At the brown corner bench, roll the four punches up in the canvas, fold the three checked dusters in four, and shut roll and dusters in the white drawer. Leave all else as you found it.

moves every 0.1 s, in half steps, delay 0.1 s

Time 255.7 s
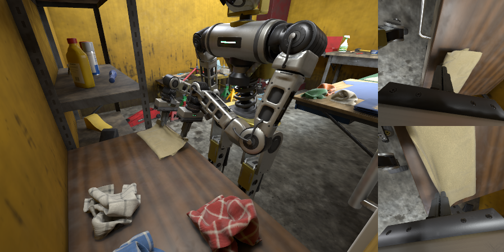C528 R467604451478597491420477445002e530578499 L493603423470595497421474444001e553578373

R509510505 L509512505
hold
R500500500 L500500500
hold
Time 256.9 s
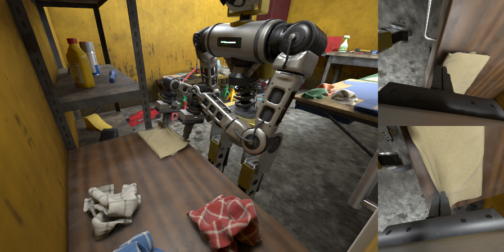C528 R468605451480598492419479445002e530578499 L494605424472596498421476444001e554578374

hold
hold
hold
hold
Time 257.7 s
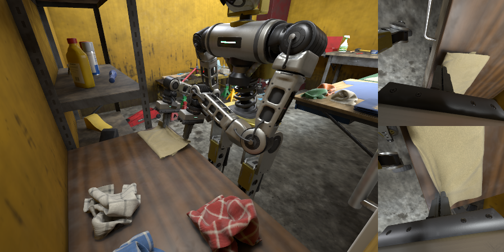C528 R468605451480598492419479445002e530578499 L494605424472596498421476444001e554578374

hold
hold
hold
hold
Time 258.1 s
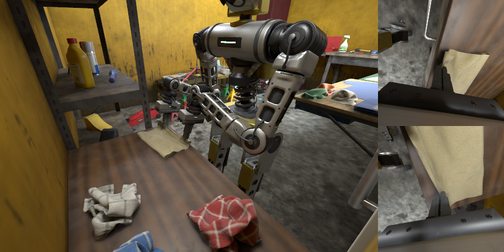C528 R468605451480598492419479445002e530578499 L494605424472596498421476444001e554578374

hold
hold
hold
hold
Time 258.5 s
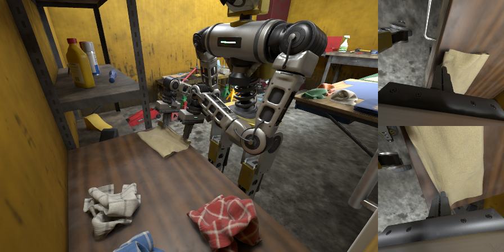C528 R468605451480598492419479445002e530578499 L494605424472596498421476444001e554578374

R502500501502500501510 L502500501500500500510
R503500502503500499520 L503500502501502498522
R505500503 L505500503
R503500502500500500512 L505500503500500500512
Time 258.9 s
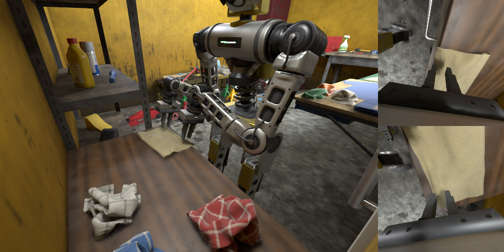C528 R469605452480598494419480445022e531578499 L495605424473596499420476445023e554578374

R502498501499500502500 L503498502
R502496501499500502511 L501494498500500500511
R500492500498500503500 L499488497
R498490499498500503510 L500486496500500500511
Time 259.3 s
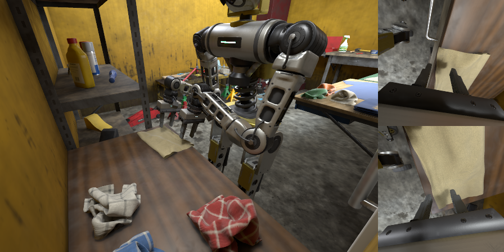C528 R469604452479597493420478445045e531578499 L495604424472596498420476444046e554578374

R494490499498500503500 L500488493503500499500
R489490495500500504510 L494492487503500499511
R475492491e471506494 L483494473503500499500
R462494489502498501509 L472494462506498499511
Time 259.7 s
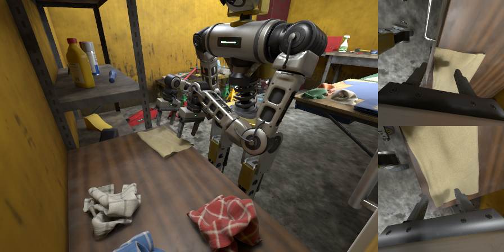C528 R466602451476597492420475445065e529578499 L494602421473596500420478444067e554577372

R453496485501498503500 L463496454506498499500
R449496483501498503507 L460498450504500498510
R450498481503500499500 L462500455504500498500
R453502481503500495506 L463502461505500496511
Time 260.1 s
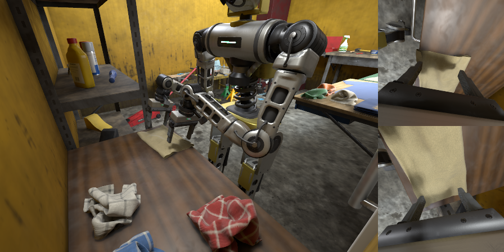C528 R457601448475597493421475444081e521580495 L486601411474597503420481443088e552576367

R454506479503500495500 L464504464503500495500
R457506478503500495503 L463506465503500495505
R465506481503500495500 L470506472503500495500
R473506486502500497500 L479504480502500497500
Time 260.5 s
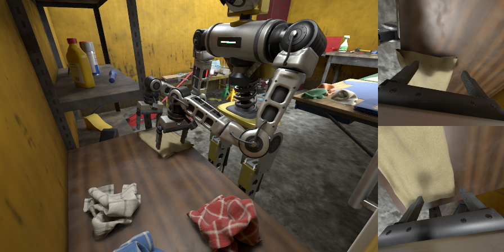C528 R447602443479598495420480443090e510581488 L479602404478597506420486442104e548573364

R485504493 L489502491503500499500
L497500498
hold
hold
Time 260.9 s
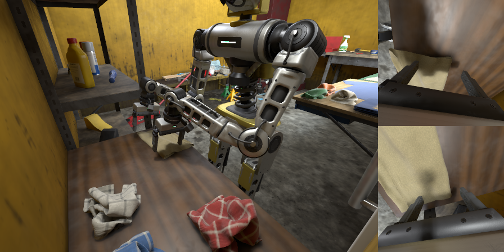C528 R444603442480598496420481443090e506581485 L477602402479597508419487442104e547572363

R497504501502500497497 L502508501499500497497
R493512503503500495489 L503514502502500492491
R491518504505500491500 L505520503505498489500
R492518502506500490500 L508524502504498486500
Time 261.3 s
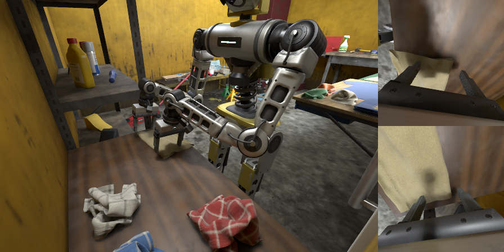C528 R443606442484599498419486443079e504580484 L477605402484598509419492442095e546573364

R493518500505500491500 L505522503505500489500
R497516501504500493496 L502518501504500493497
R500514500503500495500 L502516501
R501512498503502495500 L501514498502500497500
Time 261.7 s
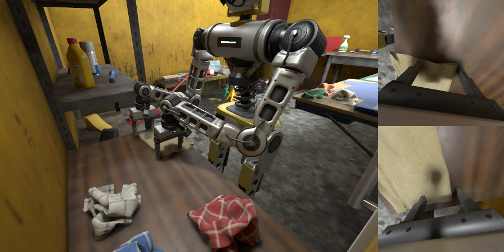C528 R442609443489599501419492442075e502580483 L478609403490599512419499441092e546573365

R500508500 L499508497
R500506500501500498500 L498504499
R500504500501500498500
R500500500
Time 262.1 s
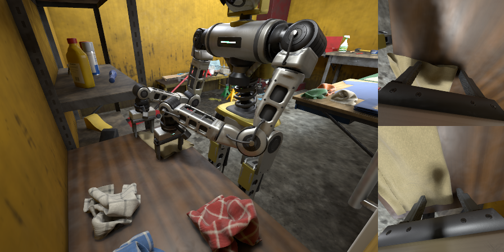C528 R443611442492600503418495443075e501580482 L478611402491599513419500441092e546573365

hold
hold
R500500500500500500491 L498500499501500498489
R500500500500500500483 L497500498501500498479
L497500498
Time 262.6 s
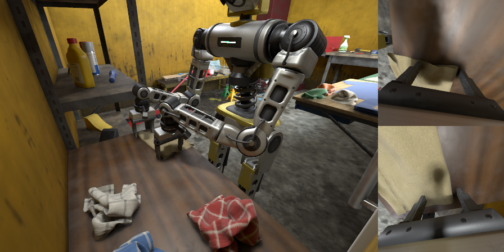C528 R443610442492600503418495443073e501580482 L478611402492599513419501441091e546573365

R502500501500500500492 L497500498500500500490
L497500498
R501502503500500500492 L497500498500500500490
L497500498
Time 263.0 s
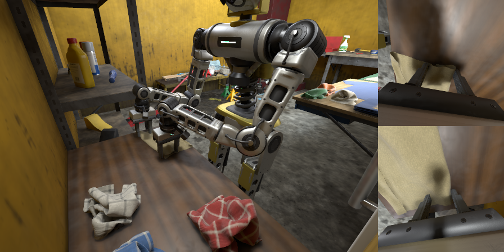C528 R443610443492600503418495443042e501580482 L477611402492599513419501441051e545572365

R500500500500500500491 L497500498500500500490
R500500500 L497500498
R500500500500498500492 L497500498500500500490
R502502501 L497500498
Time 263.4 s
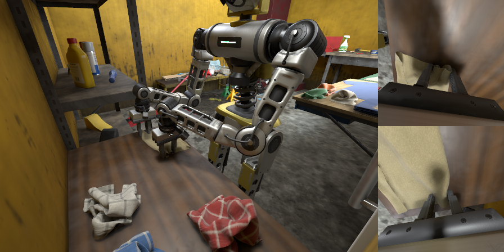C528 R443611443492600503418495443033e502580482 L476611401492599513419501441041e545572365

R502502501500500500492 L497500498500500500490
L497500498
R500500500500500500493 L497500498500500500490
L495500497
